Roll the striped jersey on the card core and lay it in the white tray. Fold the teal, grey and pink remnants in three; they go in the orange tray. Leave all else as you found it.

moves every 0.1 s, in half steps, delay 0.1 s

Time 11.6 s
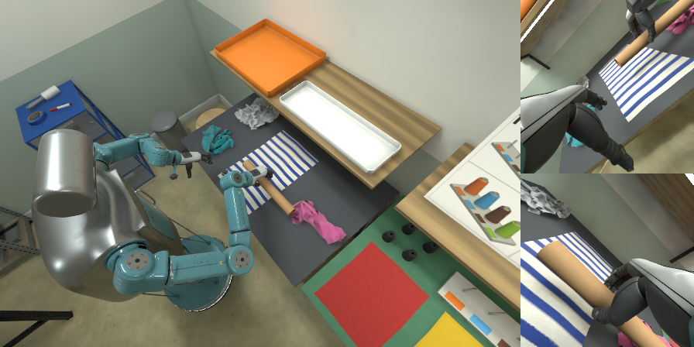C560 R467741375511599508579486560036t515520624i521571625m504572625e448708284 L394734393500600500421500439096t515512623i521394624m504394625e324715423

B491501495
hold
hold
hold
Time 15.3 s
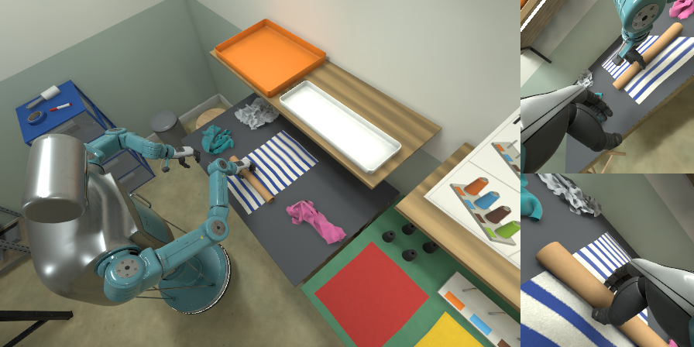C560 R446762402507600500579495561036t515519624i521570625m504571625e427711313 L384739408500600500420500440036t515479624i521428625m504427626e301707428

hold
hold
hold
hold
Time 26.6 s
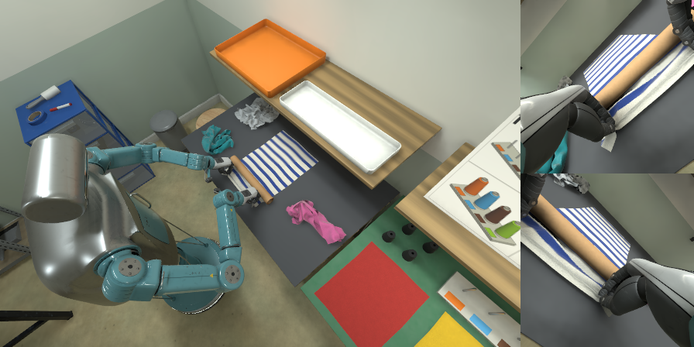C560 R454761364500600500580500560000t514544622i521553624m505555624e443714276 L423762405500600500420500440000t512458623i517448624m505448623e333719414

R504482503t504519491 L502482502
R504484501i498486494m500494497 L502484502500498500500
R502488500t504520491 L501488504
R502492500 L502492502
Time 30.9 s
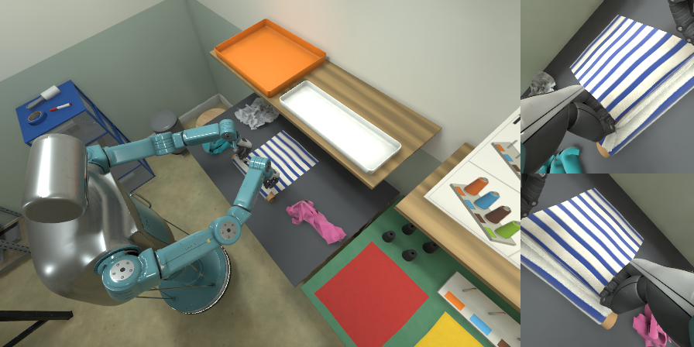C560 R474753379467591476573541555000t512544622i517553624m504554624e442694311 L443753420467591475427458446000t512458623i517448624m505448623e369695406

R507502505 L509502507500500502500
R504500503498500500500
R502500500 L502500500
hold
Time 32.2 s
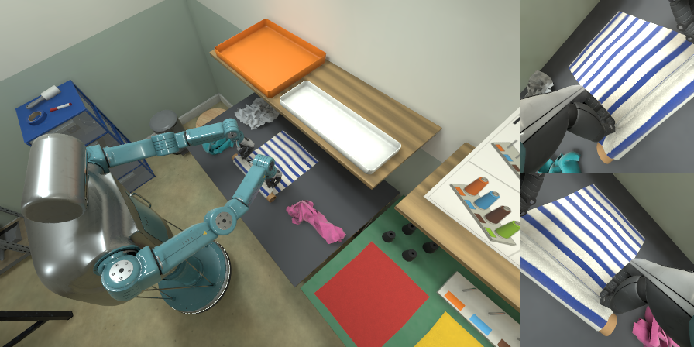C560 R476755380466591475573542554000t512544622i517553624m504554624e439691316 L444755422466591475427458446000t512458623i517448624m505448623e373691402

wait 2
Rt506517492i502487494m501495497 Lt506481492i502513494m500503498
Rt505505497i502495497m500501499 Lt504493497i502504498m500497500
Rt504490501i502507500m500507500 Lt503508501i503492501m500490502
Rt503485502i502510501m500509501 Lt502513502i502488501m500488502
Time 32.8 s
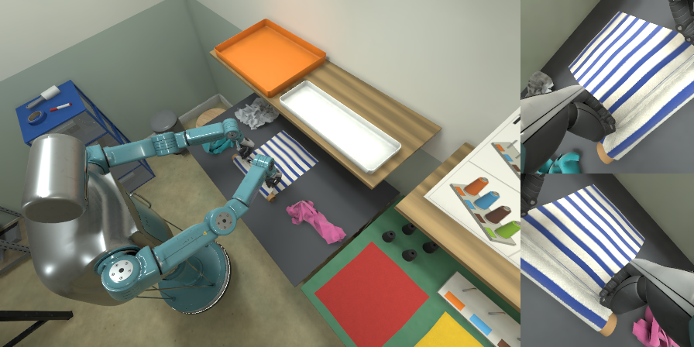C560 R476755380466591475573542554000t513543622i519555624m504557624e439692316 L444755422466591475427458446000t513458623i519446624m504445624e373691402

Rt503484502i502511501m500508501 Lt502515502i502487501
Rt500491501i502506501 Lt501508501i501493500
Rt500497500i501502500
Li500501500
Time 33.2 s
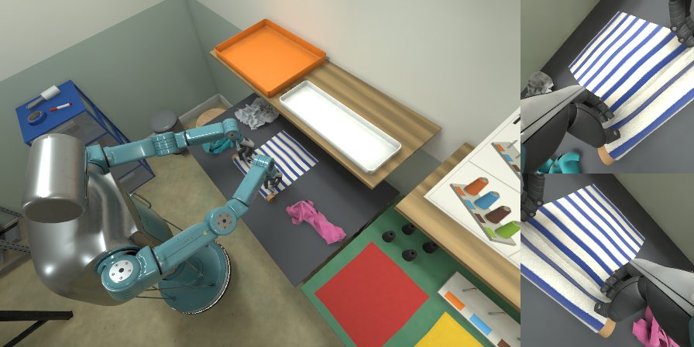C560 R476755380466591475573542554021t515529624i522565625m504564625e439692316 L444755422466591475427458446021t515471624i521435625m504436625e373691402

Rt500501500
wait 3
R502494502 L504494501500500498500
R502486502502500498500 L504486503501500496500
R502478502503500496500 L504478503503498496500
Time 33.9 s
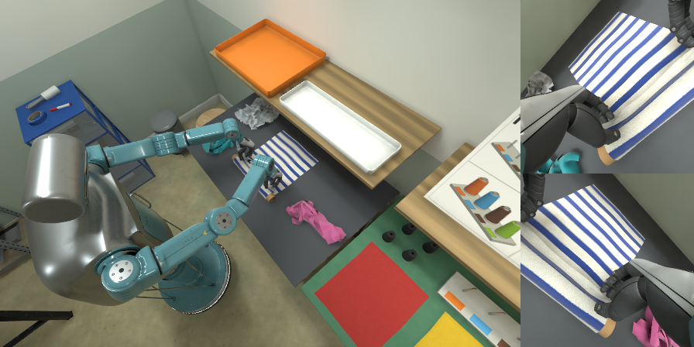C560 R476754380466591475573542554020t515529624i522565625m504565625e440691315 L445754422467591475427458446020t515471624i521436625m504436625e373692403

R502474502503502494500 L504472501505498495500
R502470500507502491500 L502468500508500489500
R498468498512500485500e527516449 L496470497510500485500
R491470493513500482500e528520439 L491472495513500482500
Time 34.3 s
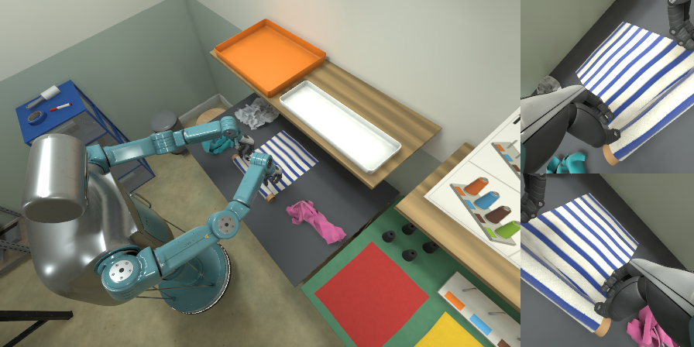C560 R476749381472594479575535556020t515529624i522565625m504565625e444693308 L445749422473594479425466444020t515471624i521436625m504436625e367696408

R485472490515500478500 L487472490515500478500e448532539
R482478487515500480500 L483476488515500480500
R482480487515500482500 L482480485513500482500
R485488490510500487500 L483488488510500485500
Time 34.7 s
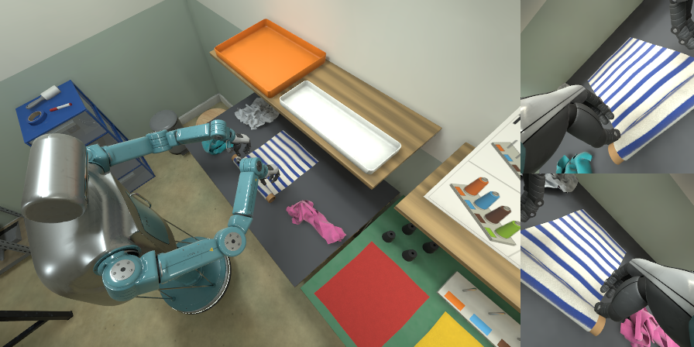C560 R474743379487599490579517558020t515529624i522565625m504565625e448698296 L443743420487599490421484440020t515471624i521436625m504436625e356702415

R489492492507500491500 L489492492508500489500
L495496495
hold
R500500500500500500500 L500500500
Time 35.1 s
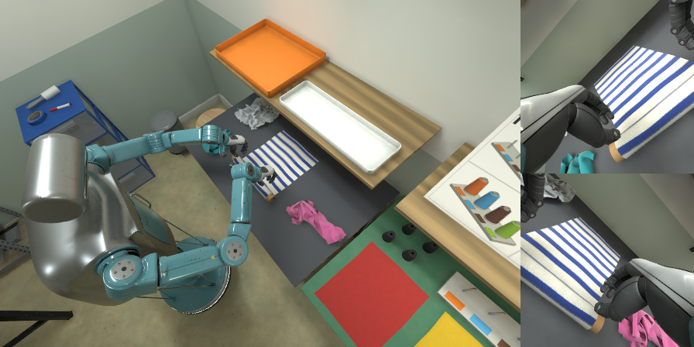C560 R472742378493600495580509559020t515529624i522565625m504565625e448699293 L441742419494600495421492440020t515471624i521436625m504436625e353704416

hold
hold
Lt504498500i500495501m500499500
Lt526487497i501478501m499488503
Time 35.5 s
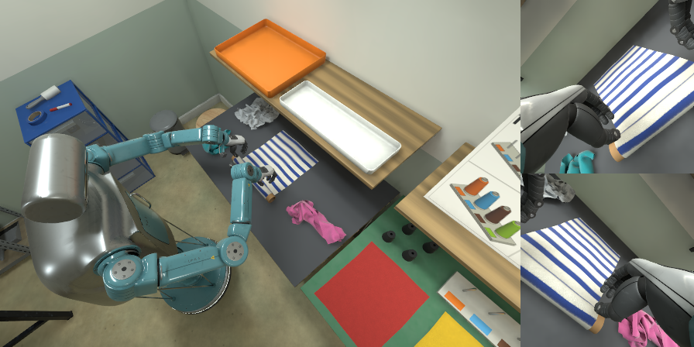C560 R472742378493600495580509559020t515529624i522565625m504565625e448699293 L441742419493600495421491440021t516471624i521435625m504435625e353704416

Lt545468485i503449493m499455503
Lt546451469i504437480m500427488
Lt522443458i504446472m501433478
Lt496453462i503471479m501460478
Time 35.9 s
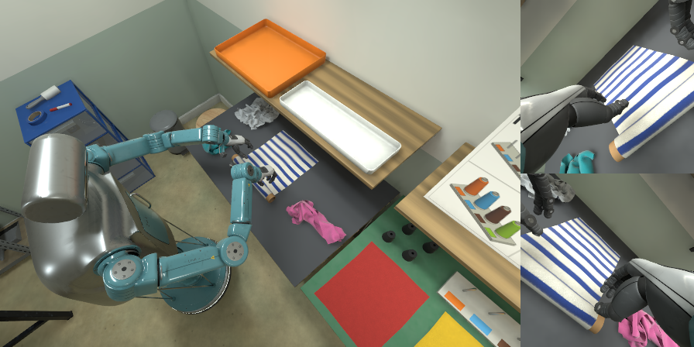C560 R472742378493600495580509559020t515529624i522565625m504565625e448699293 L441742419493600495421491440041t571424596i525370610m504367619e353704416

Lt487473478i501488489
Lt490489493i501495495m500491492
Lt494496499m500494494
Rt504502501i500504501
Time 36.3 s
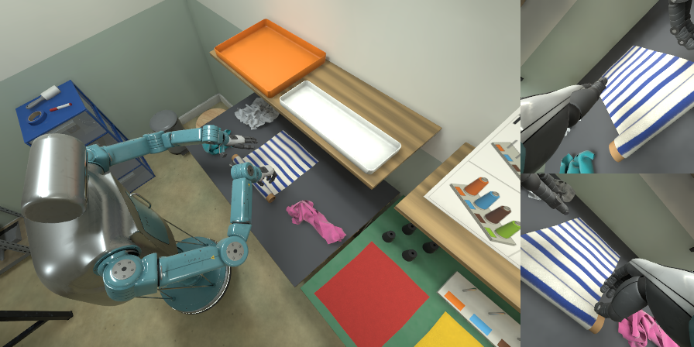C560 R472742378493600495580509559020t515529624i522565625m504565625e448699293 L441742419493600495421491440030t558398575i527357598m504348604e353704416

Rt528514497i501523501m500513504 Lt499499500i500499499
Rt546532485i503550493m499545503 Lt500499499m500499499
Rt545549468i504562481m500573488 Lt501500499
Rt521556457i503551476m501569476
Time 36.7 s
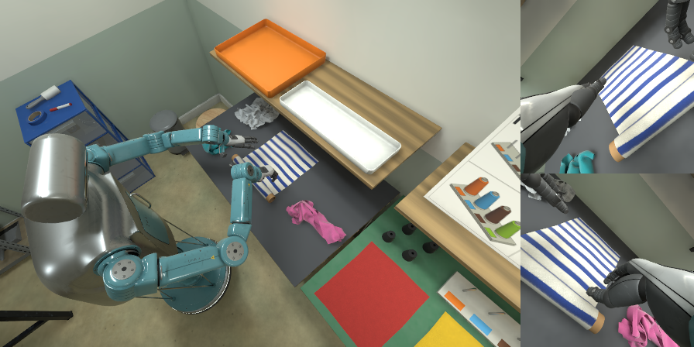C560 R472742378493600495580509559037t561557612i524611620m503608629e448699293 L441742419493600495421491440030t556397575i527356597m504347602e353704416

Rt498546462i502530479m501544474 Lt499500499
Rt488527478i501513488
Rt492510492i501505494m500507493
Rt493503500i501503496
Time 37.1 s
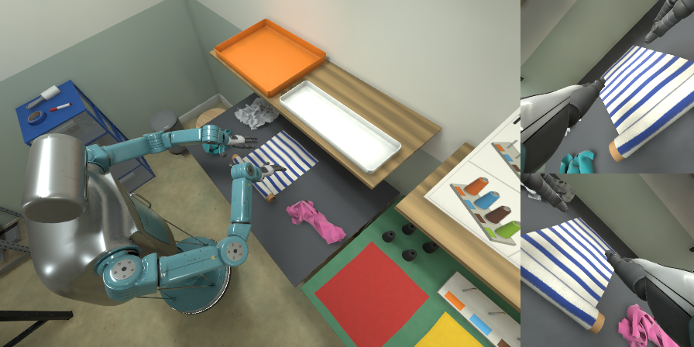C560 R472742378493600495580509559030t560602575i526641599m504652603e448699293 L441742419493600495421491440030t555396574i527356597m504347602e353704416

R494502497500500498500 L495502495500500498500t499499500
R485508490503500494500 L487508490503500494500
R472516482507498491500t499501499 L474516482507500491500t500499500
R461524477510498487500 L463524473510500487500t501500500
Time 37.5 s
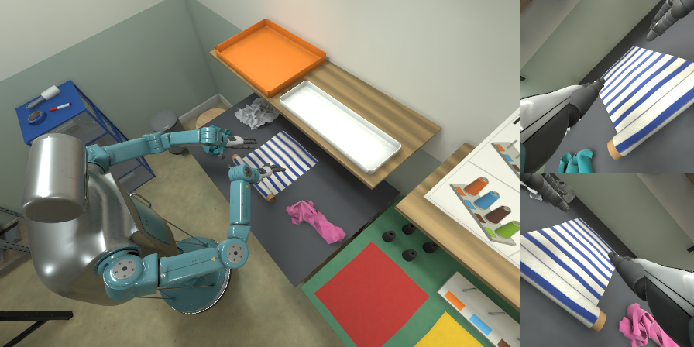C560 R469743376496600497580505560030t556603576i527643597m504653602e448702289 L439743417497600497420496440029t555396574i527356597m504347602e349707417

R453530472512500483500 L454528466512500485500
R446534467513500482500 L448532463512500483500
R442534464513500482500 L445536458513500482500
R440536464513500482500e481534449 L445536458515500482500e436536495
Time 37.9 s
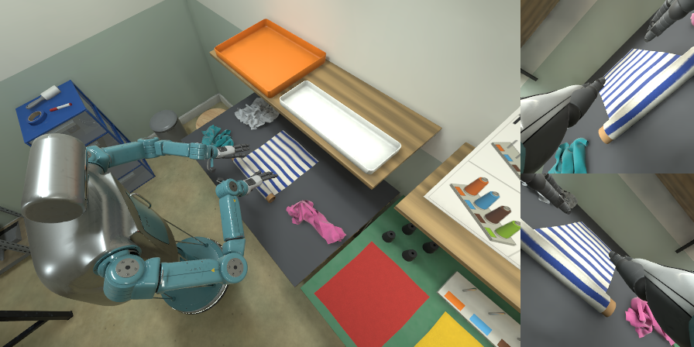C560 R459750369509599507580488559029t556604574i527643597m504653602e445710278 L429750409510599507421512440029t556396574i527356597m504347602e336716416

R442536464515500482500e478532453 L445536458515500482500e438532494
R442536464515498480500e474534454 L445536458515500482500e439532488
R440538464513498480500 L445538456515500482500e440532482
R440538464513500480500 L445538458515500482500
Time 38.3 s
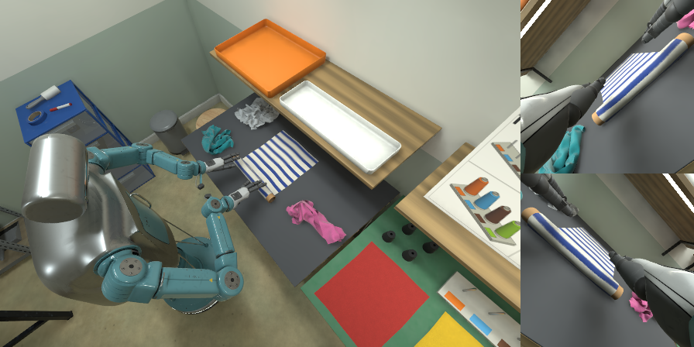C560 R447757361523596518576471558029t556604574i527643597m504653602e440718268 L418757401523596518424529442029t556396574i527356597m504347602e323723414

R444534466513500482500 L447534461513500482500
R450532469512500483500 L452532463512500483500
R459528472510498485500 L462526469510500485500
R468522480508498489500 L471520476508500489500
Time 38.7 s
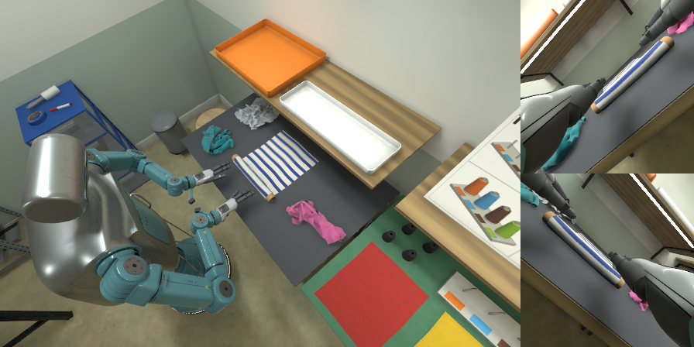C560 R437764355535590527571456555029t556604574i527643597m504653602e432724261 L408764393535590526428544445029t556396574i527356597m504347602e312728408

R480512487505500493500 L480514485505500495500
R491506495 L491508495502500498500
hold
hold
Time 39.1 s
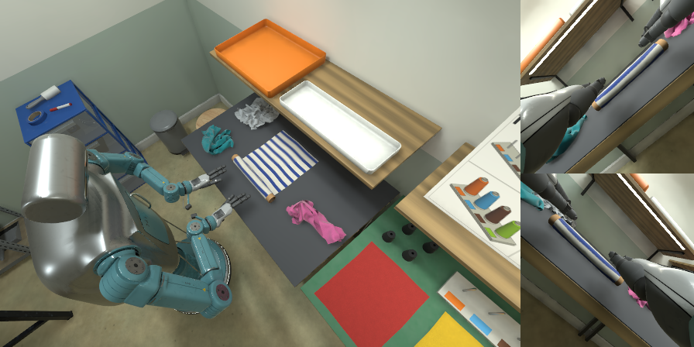C560 R434766353538588529570453554029t556604574i527643597m504653602e430725260 L406765391538588528430547447029t556396574i527356597m504347602e310729407

hold
B501500500
B509500500
B523500499
B538500499
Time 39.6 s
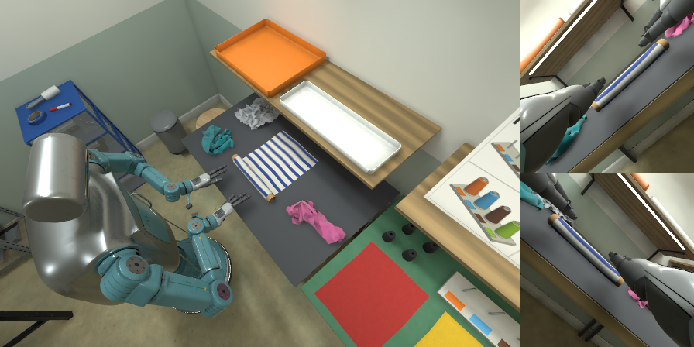C560 R438765356538588529570452553029t556604574i527643597m504653602e433725262 L409765393538588528430547447029t556396574i527356597m504347602e313729409

B548499499
B553499498
B552499498
B545500499
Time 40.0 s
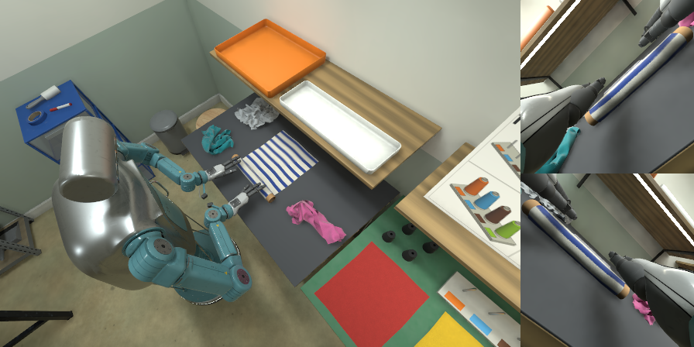C560 R456766369538588528570453553029t556604574i527643597m504653602e451725275 L428765407537588528429547447029t556396574i527356597m504347602e332729423

B533500499
B518500499
hold
hold
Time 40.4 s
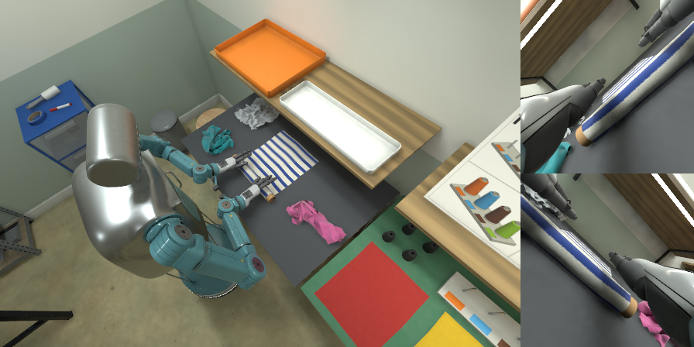C560 R465766374538588528570453553029t556604574i527643597m504653602e459725281 L436765412537589528429546447029t556396574i527356597m504347602e340729429

hold
hold
hold
hold
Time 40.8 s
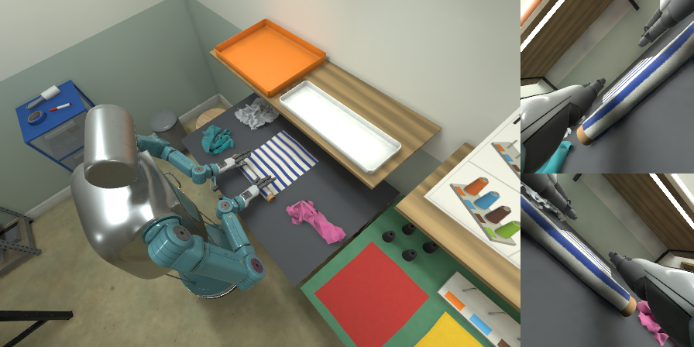C560 R464766374538588528570453553029t556604574i527643597m504653602e458725280 L435765412538588528429547447029t556396574i527356597m504347602e340729428

hold
R500504500 L500504500
R500506500 L500506500
R498510500 L500510500
R498512500 L498512500
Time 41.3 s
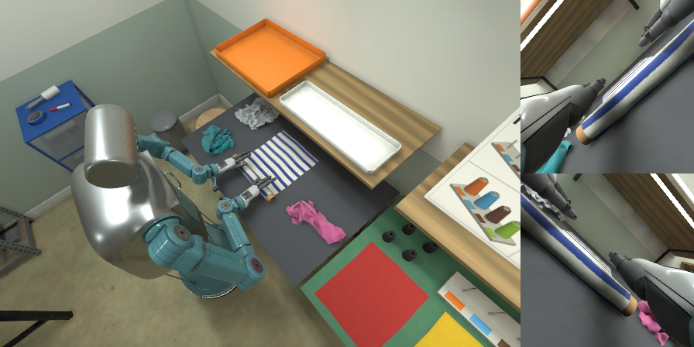C560 R464766374538588528570453553029t556604574i527643597m504653602e458726280 L435766412538588528429547447029t556396574i527356597m504347602e340729428

R498514500 L498514498
R498514500 L500514498
R500512500 L500512500
R500508500 L500508500
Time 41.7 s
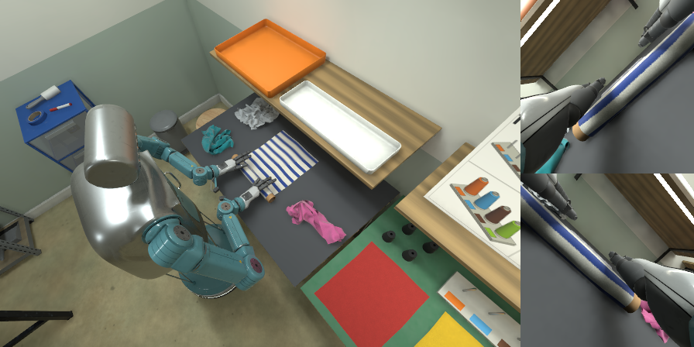C560 R464769374538588528570453553029t556604574i527643597m504653602e457726280 L435769412538588528429547447029t556396574i527356597m504347602e339730427

L500504500
hold
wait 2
R500502500 L500502500
R500504500 L500504500
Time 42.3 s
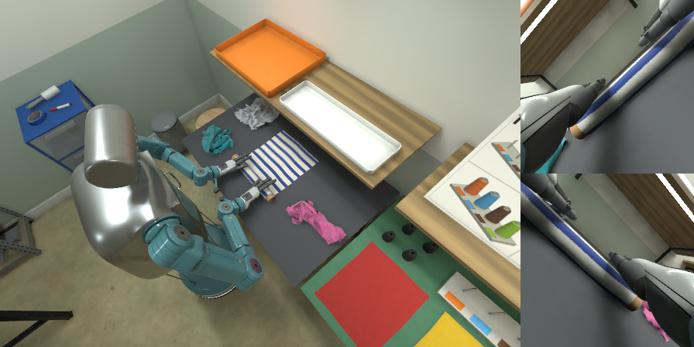C560 R464770374538588528570453553029t556604574i527643597m504653602e457726280 L435770412538588528429547447029t556396574i527356597m504347602e339730427

R500504500
R500504500 L500504500
R500504500 L500504500
R500506500 L500504500
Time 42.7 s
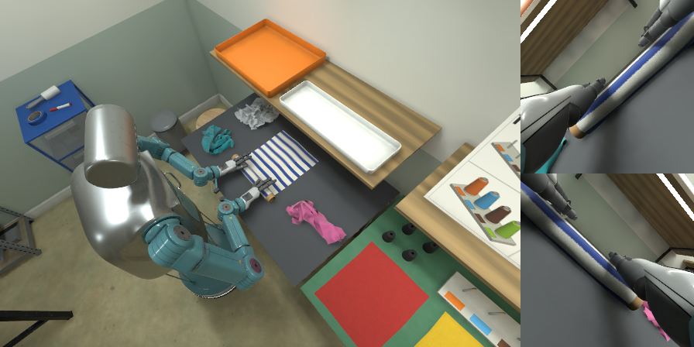C560 R464771374538588528570453553029t556604574i527643597m504653602e457727280 L435771412538588528429547447029t556396574i527356597m504347602e339730427

L500504500
R500504500 L500504498
R500504500 L500504498
R500504500 L500504500
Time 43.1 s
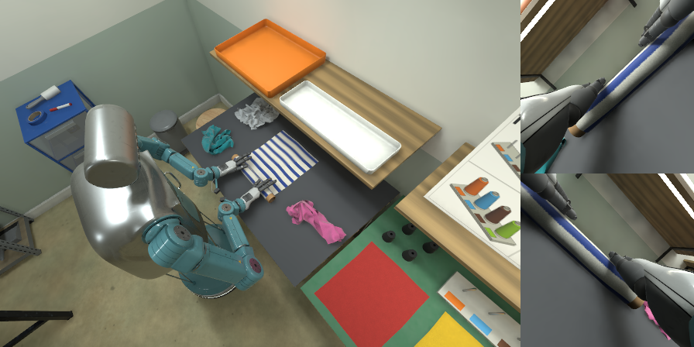C560 R464772374538588528570453553029t556604574i527643597m504653602e457727280 L435772412538588528429547447029t556396574i527356597m504347602e339730426

R504504503 L504504503
R507504505 L507502505
R513502508 L513502510
R515504510 L515502512
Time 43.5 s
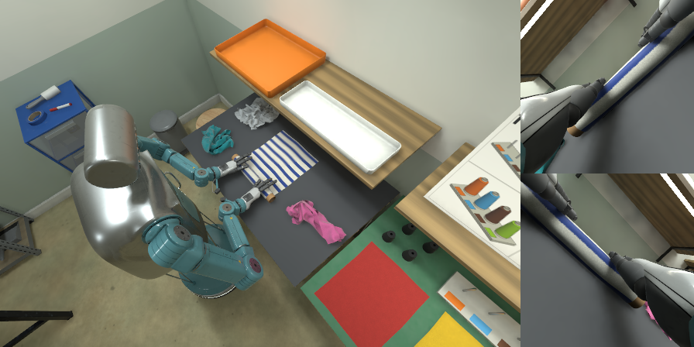C560 R465772375538588529570453553029t555604574i527643597m504653602e457727281 L436772412538588528429547447029t556396574i527356597m504347602e340730426

R517504512 L517504512
R518502513 L518504513
R518502513 L516502514
R518504513 L516502514t500501501
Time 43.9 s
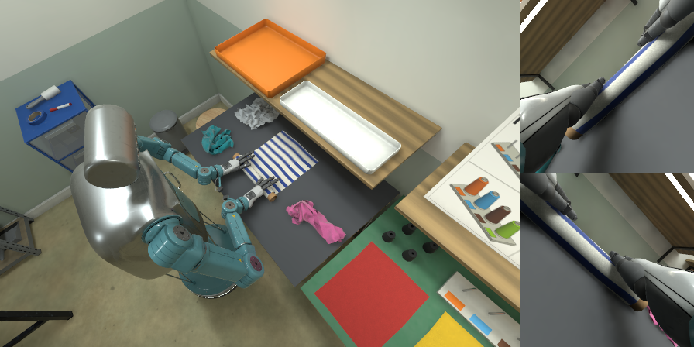C560 R468772377538588529570453553029t555604574i527643597m504653602e458726283 L440773415538588528429547447029t556395573i527356597m504347602e342730427

R517504512 L517502512
R517504510t500499502 L518502513t500501502
R518504513t501499502 L518504513t500501502
R518502513 L518502515
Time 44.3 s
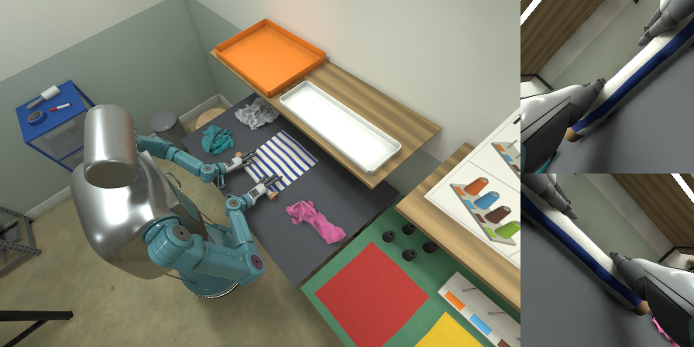C560 R472772380538588529570452553029t555604574i527643597m504653602e459726285 L443772418538588527429547447029t556396574i527356597m504347602e345730427

R518504513 L516502514
R518502513t501499502 L516502514
R517502512 L517504512
R519504511t502498501 L517504512
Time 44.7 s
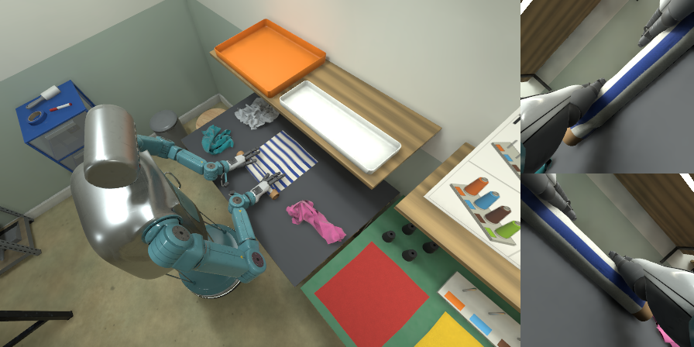C560 R475772383538588529570453553029t556604575i527643597m504653602e459725287 L447772420538588528429547447030t555396575i527356597m504347602e347729428

R519506511 L518502513
R519506511t500500501 L518502515t501500500
R517502512 L518502513
R517504512 L517502512
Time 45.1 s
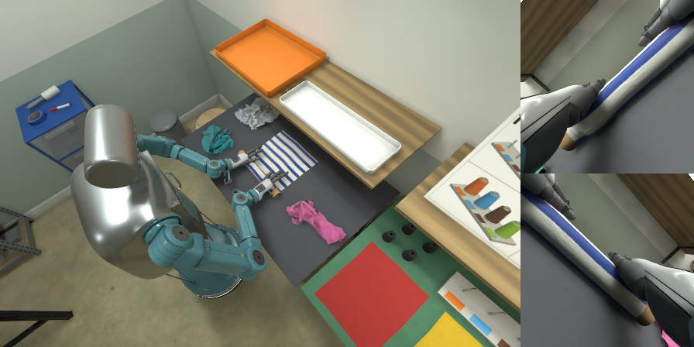C560 R479772385537588529571453553030t557603575i527643597m504653602e460725289 L451772423538588527429547447030t556396575i527356597m504347602e349729428

R515504510t499501500 L515504512t501500500
R511504506 L511506510
R508502503t498501500 Lt502501500
R504500503t500500499 Lt500500499
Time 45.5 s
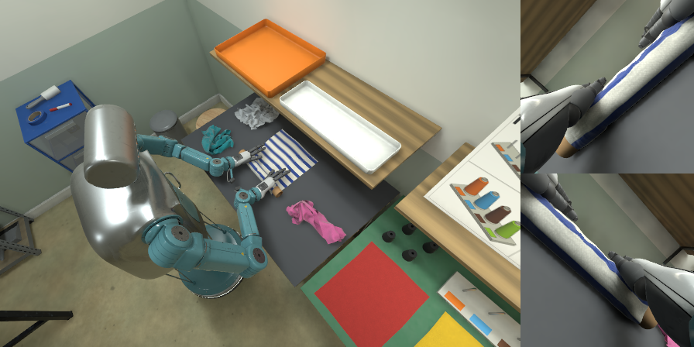C560 R481772387537588528570453553030t556603575i527643597m504653602e461725290 L453772425538589527429547447030t557397574i527356597m504347602e351729428

Lt500500499
Rt500500499 L500504500502500500500t499500500
hold
Rt501500500
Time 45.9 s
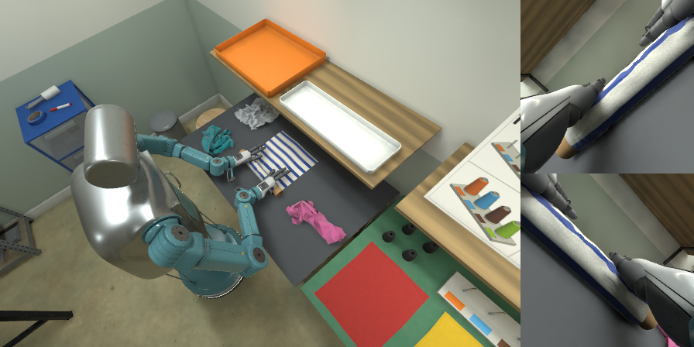C560 R482772387538588528570453553029t555604574i527643597m504653602e461725290 L453772425538589527429547447030t556396574i527356597m504347602e351728428

hold
hold
Rt499500501
Rt498500501
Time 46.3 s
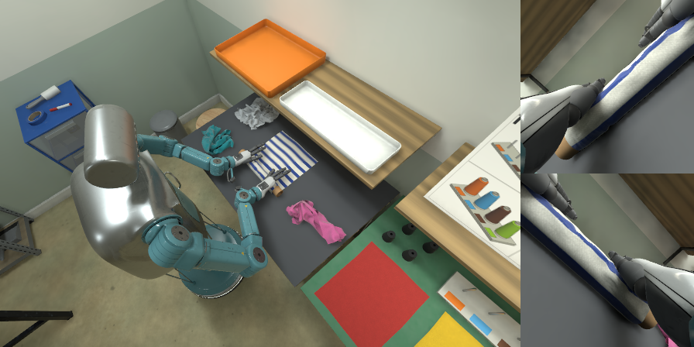C560 R481772387538588528570453553029t557604574i527643597m504653602e461725290 L453772425538588527429547447030t555396574i527356597m504347602e351728428

hold
hold
R502500500
R506502503t500501500 L504504503
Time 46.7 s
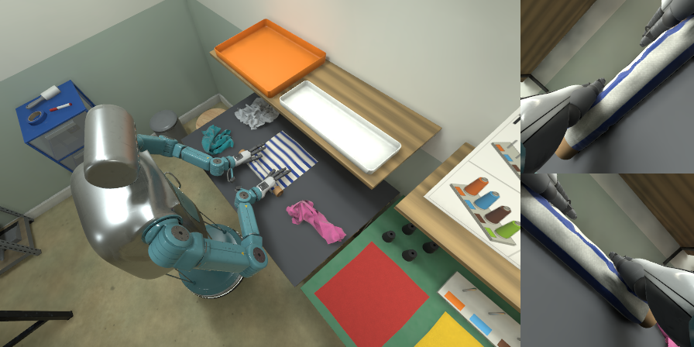C560 R482772387538588528570453553029t554604575i527643597m504653602e461725290 L453772425538588527429547447030t555396574i527356597m504347602e351728428

R509502507 L509504505
R513502510t500500499 L513502508
R517502510t501500499 L515502510
R517502512t501500499 L517502512
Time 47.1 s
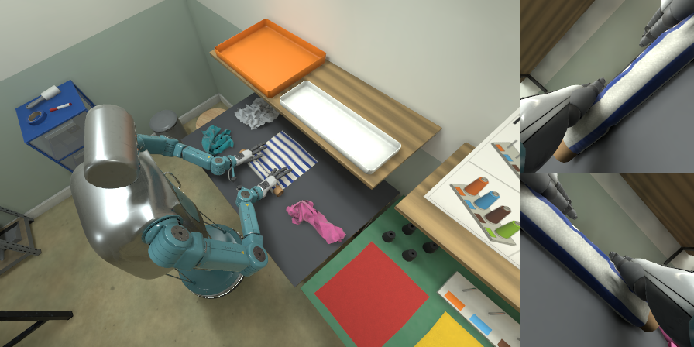C560 R484772389538588528570453553029t554604574i527643597m504653602e461724291 L456772427538589527429547447030t555396574i527356597m504347602e353728428

R517502512 L517502512
R517504512 L517502512
R517504512 L517502512
R515502512t500500501 L517500512
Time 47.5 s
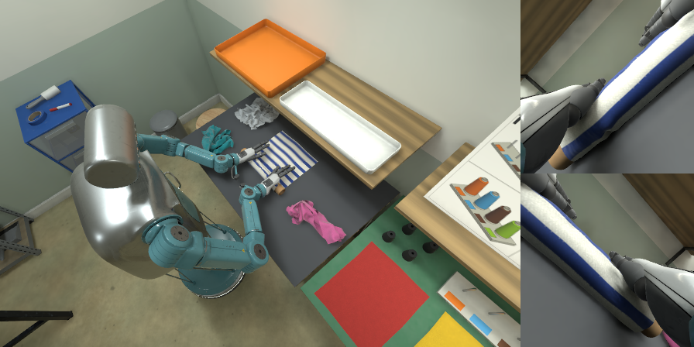C560 R487772392538588529571453553029t555604574i527643597m504653602e462724294 L459772430537589528429546447030t555396574i527356597m504347602e355728429

R517502512 L517500510
R517504512 L517500510
R517504510t501499500 L517502512t499500500
R517504510t501499500 L517502512t498500500
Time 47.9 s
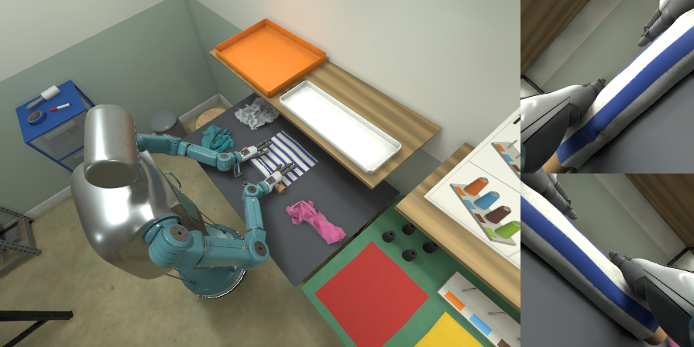C560 R491772394538588528571453553029t555604574i527643597m504653602e462723296 L462772432537588528429547447030t555396574i527356597m504347602e358727428

R517504512t501499500 L518502513t497499500
R515504512500500500500t500500501 L518502513t497499500
R515502510 L517500512t496498500
R515502512 L517500510t497499500
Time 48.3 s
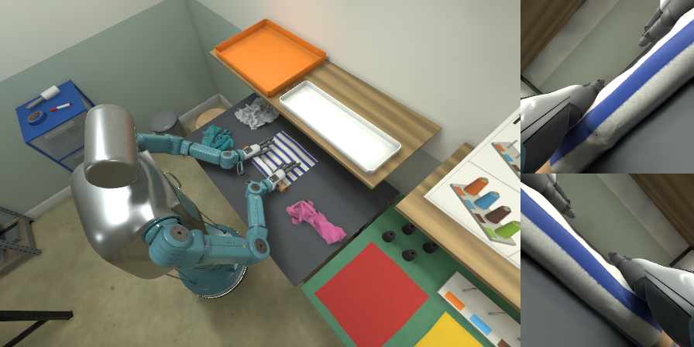C560 R494772396537589528571453553030t556603575i527643597m504653602e463722299 L466772435537589528429546447028t552395574i527356597m504347602e361726428

R515502512t499500500 L515500510t499500500
R513502508 L513500510
R509502505 L509502507
Lt499500500
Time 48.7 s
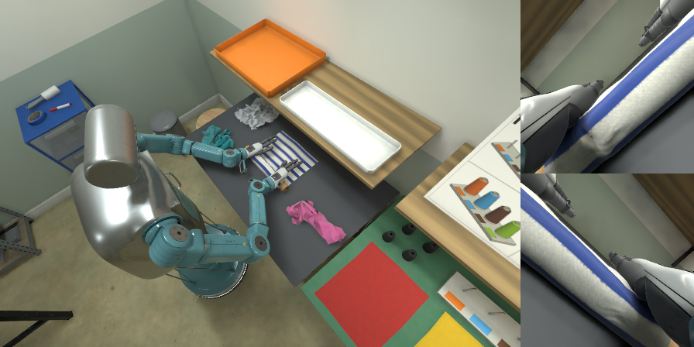C560 R497772398537589528571454553029t555604575i527643597m504653602e463722301 L468772437537588528429547447028t550395574i527356597m504347602e363726428

Rt500500499
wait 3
Rt500501500
Rt499501500
Rt499500500
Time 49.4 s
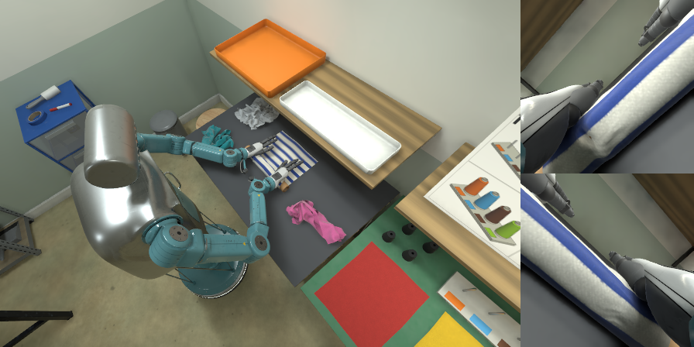C560 R497772399537588528571453553029t555604574i527643597m504653602e463722301 L469772437538588528429547447028t549395574i527356597m504347602e363726428

hold
Rt499500500
Rt499500500 L500500500
R500496500t497501500 L500494500
R500488500t497501500 L500486500
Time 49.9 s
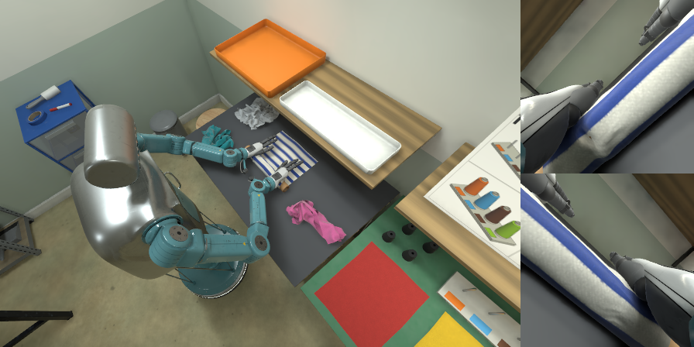C560 R497772398537589528571454553029t553604574i527643597m504653602e463722301 L468772437537588528429547447028t549395574i527356597m504347602e363726428

R498482500 L500480500t502500500
R494480497500500498500t502500501 L496480497t504500500
R485486488 L483486490
R472490480t504499500 L470490480t504501500
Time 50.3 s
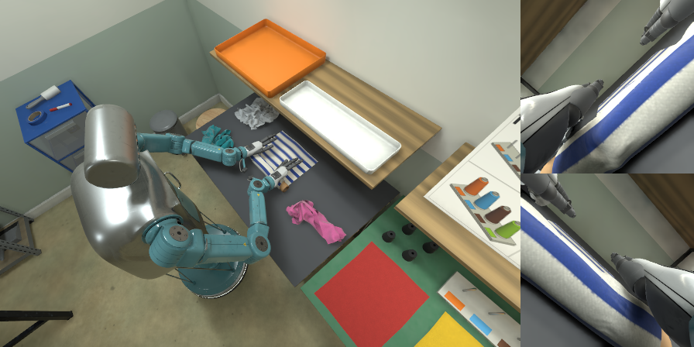C560 R496768398538588528570453553028t552605574i527643597m504653602e464721299 L468768436538588528429547447028t552395574i527356597m504347602e361725429

R463494473 L463494473
R460496470e496506473 L460496470e469506502
R459500472e495506475 L460502470e471506502
R463502475e493508479 L463504473
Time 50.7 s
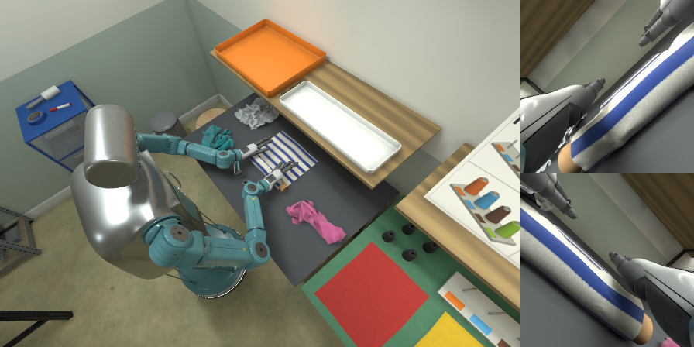C560 R488767392538588529570453553029t555604574i527643597m504653602e463723293 L460767430538588528429547447029t555396574i527356597m504347602e355727430

R467506477e490508483 L469506478
R472508480 L472506480
R478508483 L476506483
R483506488 L482508487
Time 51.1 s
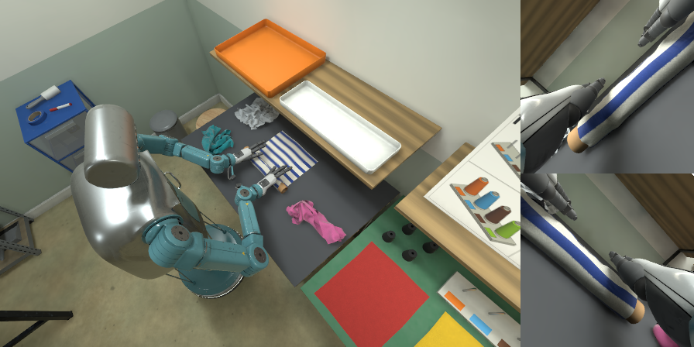C560 R482768387538588528570453553029t555604574i527643597m504653602e461724289 L453768425538588528429547447029t555396574i527356597m504347602e350728429

R489504492 L491504493
hold
hold
hold
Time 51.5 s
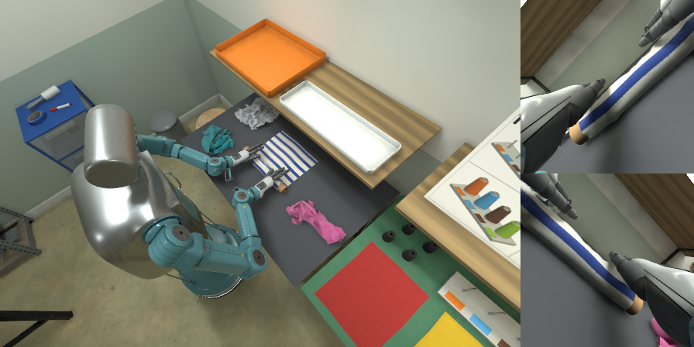C560 R480769386538588528570453553029t555604574i527643597m504653602e460725288 L452768424538588528429547447029t555396574i527356597m504347602e349729428

hold
R500504500 L498506500
R498508500500502500500 L496510497
R496510497 L497514496
R496508497 L497512496
